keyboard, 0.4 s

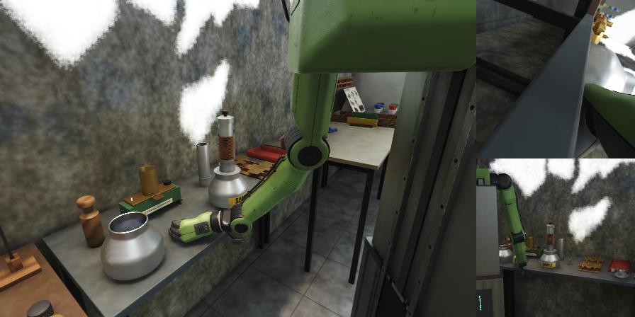R -203 470 662, -71 26 66, -68 -1 -73, 12, tips 16 28 124, 15 66 126, 6 44 67, -10 41 60. Base. Camera 480, -1 34 94, 100 2 0

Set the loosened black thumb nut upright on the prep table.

> z4 thumb -1 -6 1 index -1 9 1
